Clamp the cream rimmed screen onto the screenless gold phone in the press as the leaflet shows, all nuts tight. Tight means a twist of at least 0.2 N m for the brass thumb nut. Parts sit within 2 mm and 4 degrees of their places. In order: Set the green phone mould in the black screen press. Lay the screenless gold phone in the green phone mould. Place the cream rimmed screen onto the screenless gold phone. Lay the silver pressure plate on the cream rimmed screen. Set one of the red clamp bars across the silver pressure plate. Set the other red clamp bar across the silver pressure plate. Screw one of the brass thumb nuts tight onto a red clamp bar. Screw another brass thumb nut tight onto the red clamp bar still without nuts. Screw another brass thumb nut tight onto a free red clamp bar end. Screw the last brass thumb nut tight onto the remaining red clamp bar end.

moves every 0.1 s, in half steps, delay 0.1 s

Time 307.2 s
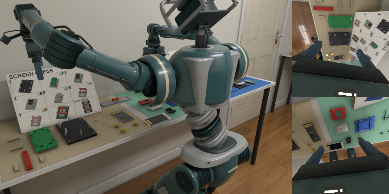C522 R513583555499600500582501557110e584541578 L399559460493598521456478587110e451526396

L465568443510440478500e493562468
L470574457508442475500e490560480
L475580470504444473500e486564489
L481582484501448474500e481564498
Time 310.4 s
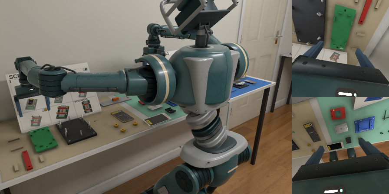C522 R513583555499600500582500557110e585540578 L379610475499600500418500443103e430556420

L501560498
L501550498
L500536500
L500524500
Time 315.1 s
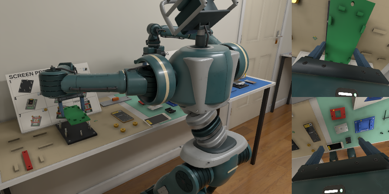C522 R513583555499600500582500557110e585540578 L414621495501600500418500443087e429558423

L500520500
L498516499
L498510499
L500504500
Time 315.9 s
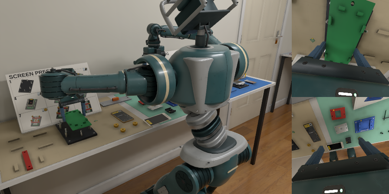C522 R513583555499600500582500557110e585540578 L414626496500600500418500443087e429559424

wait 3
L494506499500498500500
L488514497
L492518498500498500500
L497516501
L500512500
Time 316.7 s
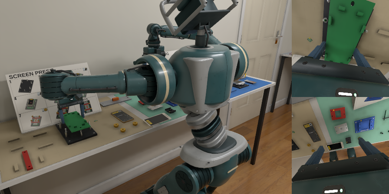C522 R513583555499600500582500557110e585540578 L412629495500600500419500442087e429560424

L500510500
L500514500e500496504
L500518500
L500520500
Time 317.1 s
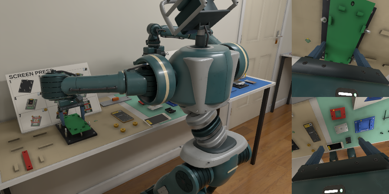C522 R513583555499600500582500557110e585540578 L412632495500600500419500442087e429560425

L501524498
L500522500
L500518500
L500510500
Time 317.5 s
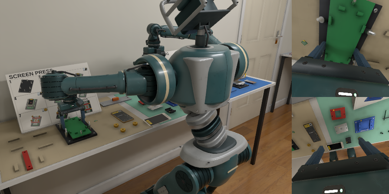C522 R513583555499600500582500557110e585540578 L412637495500600500419500442087e429561426

hold
hold
L501500498500500500515
hold
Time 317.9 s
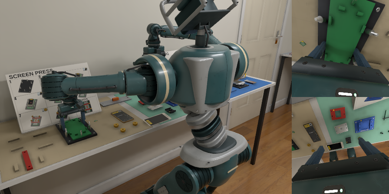C522 R513583555499600500582500557110e585540578 L412639495500600500419500442087e429561426

L502500501
hold
hold
hold
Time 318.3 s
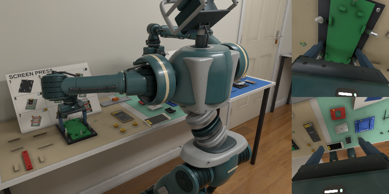C522 R513583555499600500582500557110e585540578 L412639495500600500419500442102e429561426

L500482500
L500462500
L502442501
L506430505500500500482
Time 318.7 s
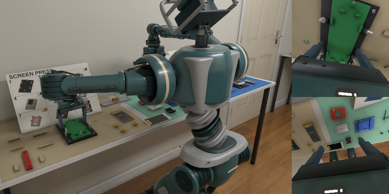C522 R513583555499600500582500557110e585540578 L412633495500600500419500442102e429561425

L526430515
L550440526
L569464540e497478530
L581486548
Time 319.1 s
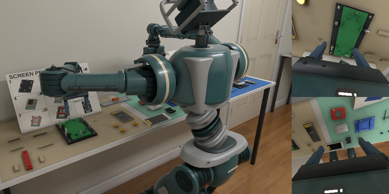C522 R513583555499600500582500557110e585540578 L420619500500600500419500442084e429557425

L588498552498498499500
L589502550
L589500550
L589500550
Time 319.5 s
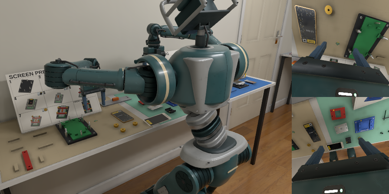C522 R513583555499600500582500557110e585540578 L439618511500600499419500441084e428554437

L587500549
L587500551e512490577
L585502550502498501500e517488579
L578506545e519492571
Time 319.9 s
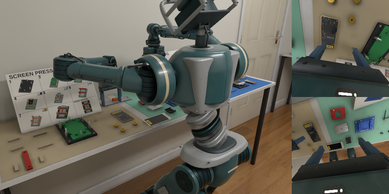C522 R513583555499600500582500557110e585540578 L459618523500600500419500441084e429553453

L555524529
L530540517
L510538507
L502530501
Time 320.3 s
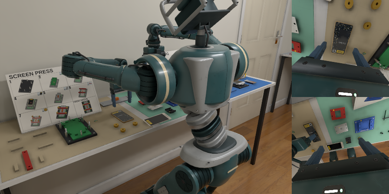C522 R513583555499600500582500557110e585540578 L469624528500600500420500440084e433553465

L500524500
L500520500
L500514500
L500508500
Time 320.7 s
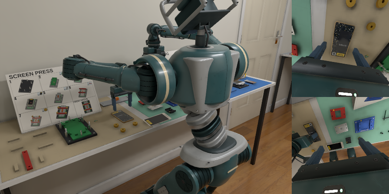C522 R513583555499600500582500557110e585540578 L469629529500600500420500440084e433556466

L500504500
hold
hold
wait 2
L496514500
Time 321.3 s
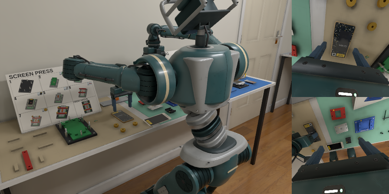C522 R513583555499600500582500557110e585540578 L469630529500600500420500440084e433557466

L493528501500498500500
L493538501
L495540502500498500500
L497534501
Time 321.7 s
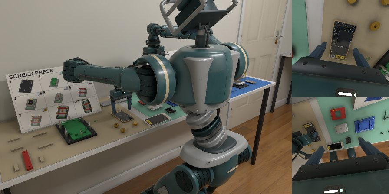C522 R513583555499600500582500557110e585540578 L468635529500600500420500440084e433560466

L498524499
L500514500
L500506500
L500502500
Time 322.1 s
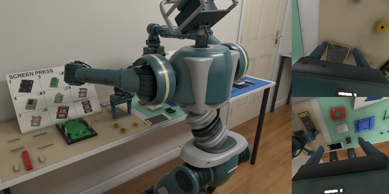C522 R513583555499600500582500557110e585540578 L468641529500600500421500439084e433563467

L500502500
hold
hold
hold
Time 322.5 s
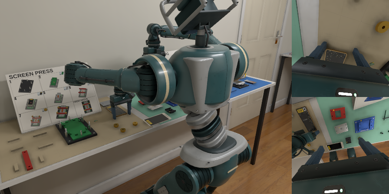C522 R513583555499600500582500557110e585540578 L468641529500600500421500439084e433563467

L500482500
L500464500
L500460500
L500466500
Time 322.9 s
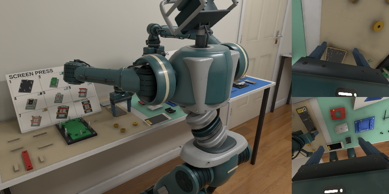C522 R513583555499600500582500557110e585540578 L468636529500600500421500439084e433561467

L500472500
L500478500
L500486500
L500492500e499488497
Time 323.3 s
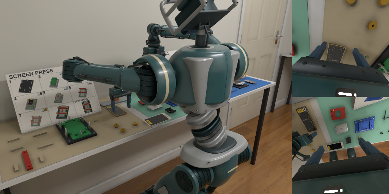C522 R513583555499600500582500557110e585540578 L468631529500600500421500439084e432558466

L500496500
L500498500
hold
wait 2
L492502516
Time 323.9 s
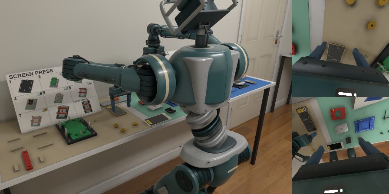C522 R513583555499600500582500557110e585540578 L468630529500600500421500439084e433557466

L482504533
L475504548501502498500
L469506556501504498500
L466508557500504500500
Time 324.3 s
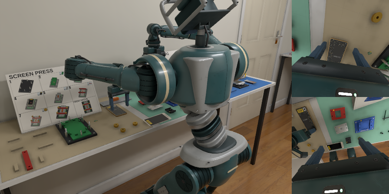C522 R513583555499600500582500557110e585540578 L464630535500600500420500440084e434558469

L469510556
L478524541502502501500
L488538521
L495540506
